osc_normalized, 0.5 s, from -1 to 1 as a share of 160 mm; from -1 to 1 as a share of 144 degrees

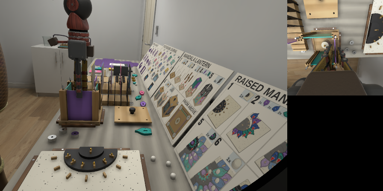R 527 75 128, -1 0 -100, 36 -93 0, 16. Base. Camera 868 -489 359, -18 92 -34, 97 22 9

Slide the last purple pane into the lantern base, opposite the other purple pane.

[-0.014, 0.049, 0.406, 0.000, -0.002, 0.026, 0.76, 0.000, 0.000, 0.000]
